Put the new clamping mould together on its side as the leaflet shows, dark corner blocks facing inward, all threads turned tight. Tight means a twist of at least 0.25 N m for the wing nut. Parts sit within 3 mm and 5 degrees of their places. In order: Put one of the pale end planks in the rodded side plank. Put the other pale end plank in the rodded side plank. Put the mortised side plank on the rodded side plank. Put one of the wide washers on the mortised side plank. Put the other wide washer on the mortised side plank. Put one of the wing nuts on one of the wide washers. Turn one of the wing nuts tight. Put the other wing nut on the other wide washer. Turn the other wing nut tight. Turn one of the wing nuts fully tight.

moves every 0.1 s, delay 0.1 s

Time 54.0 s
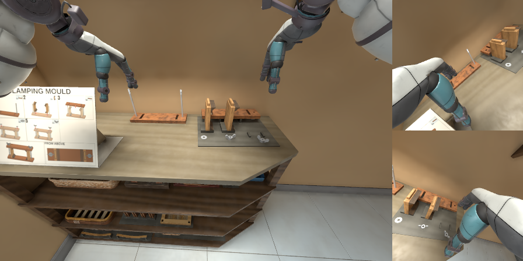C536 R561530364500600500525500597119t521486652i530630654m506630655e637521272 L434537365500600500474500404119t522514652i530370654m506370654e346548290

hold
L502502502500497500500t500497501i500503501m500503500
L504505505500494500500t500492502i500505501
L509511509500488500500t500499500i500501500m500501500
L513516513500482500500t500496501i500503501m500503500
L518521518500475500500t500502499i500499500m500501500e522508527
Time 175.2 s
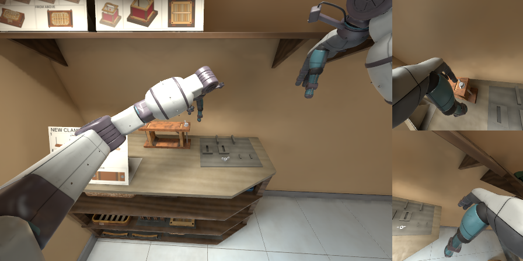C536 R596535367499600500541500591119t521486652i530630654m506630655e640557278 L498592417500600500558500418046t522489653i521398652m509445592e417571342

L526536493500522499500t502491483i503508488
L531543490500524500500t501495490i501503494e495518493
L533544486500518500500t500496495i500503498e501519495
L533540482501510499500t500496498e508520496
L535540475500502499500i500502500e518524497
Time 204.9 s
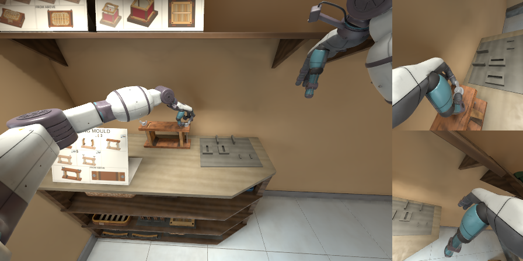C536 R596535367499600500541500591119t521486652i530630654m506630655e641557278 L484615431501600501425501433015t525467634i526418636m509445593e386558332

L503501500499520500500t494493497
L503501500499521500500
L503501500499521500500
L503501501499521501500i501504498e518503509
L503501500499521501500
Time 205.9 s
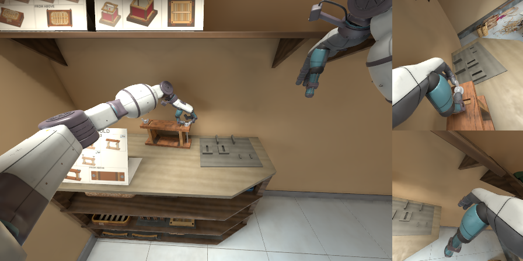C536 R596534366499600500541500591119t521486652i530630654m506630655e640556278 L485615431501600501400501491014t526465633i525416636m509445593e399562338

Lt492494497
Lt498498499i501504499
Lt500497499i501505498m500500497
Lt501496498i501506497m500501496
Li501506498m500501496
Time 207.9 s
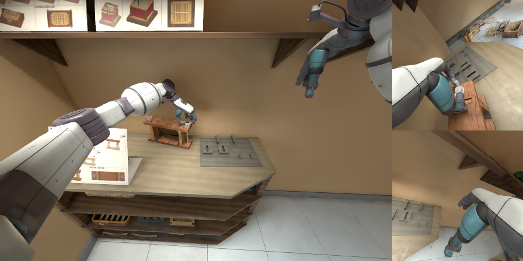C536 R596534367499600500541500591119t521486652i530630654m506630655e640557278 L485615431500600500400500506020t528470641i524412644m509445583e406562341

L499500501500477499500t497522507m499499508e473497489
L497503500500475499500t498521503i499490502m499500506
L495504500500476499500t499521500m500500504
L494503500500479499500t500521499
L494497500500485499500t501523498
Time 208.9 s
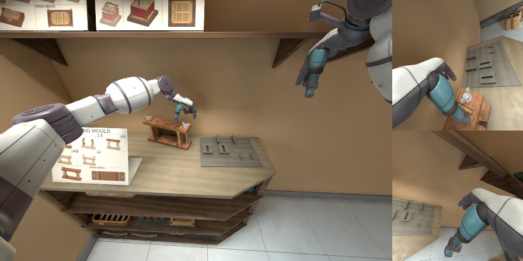C536 R596534367499600500541500591119t521486652i530630654m506630655e640557278 L485602430501600500410501456070t521507652i521386655m509446593e390555334

L503477462500504500500
L502481450500505500500e472492484
L501484445500506500500e471492482
L501489446499506500500e474495482
L501494456499505500500e481498486
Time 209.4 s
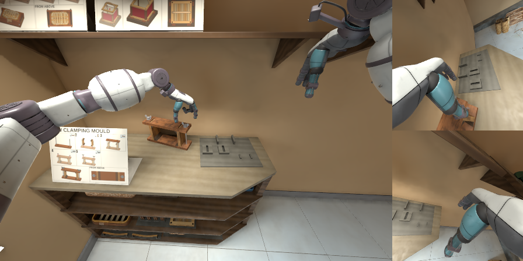C536 R596534367499600500541500591119t521486652i530630654m506630655e640557278 L487591407500600501407501463061t521498654i521386655m509446593e378550327

L501498470498504500500e487499490
L500500484
hold
L500500499
hold
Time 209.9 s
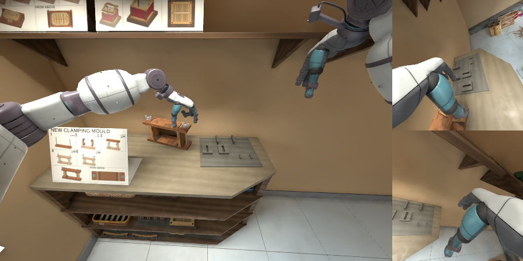C536 R596535367499600500541500591119t521486652i530630654m506630655e640557278 L487590396500600500406500467061t521498654i521386655m509446593e371549323

hold
hold
hold
hold
hold
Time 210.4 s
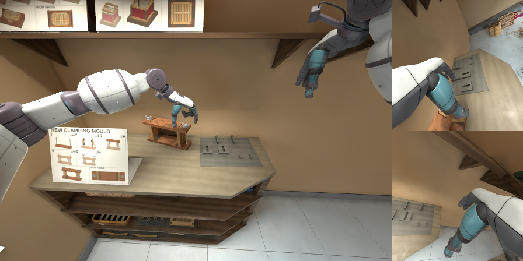C536 R596535367499600500541500591119t521486652i530630654m506630655e640557278 L487590396500600500406500467061t521498654i521386655m509446593e372549323

hold
hold
hold
hold
hold
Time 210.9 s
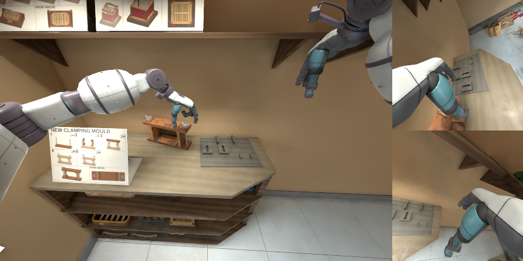C536 R596535367499600500541500591119t521486652i530630654m506630655e640557278 L487590396500600500406500467061t521498654i521386655m509446593e372549323

done
